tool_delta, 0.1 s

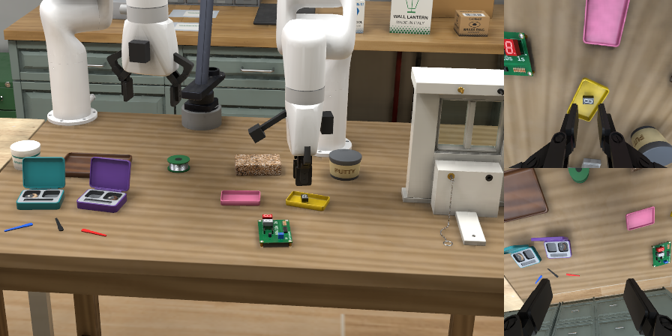R -189 520 1527, 0 100 0, 96 0 -29, 89. L 104 675 1529, 0 100 0, -9 0 100, 26. Camera 1629, 0 40 92, 100 -1 0

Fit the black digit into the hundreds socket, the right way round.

L500500502500500500500
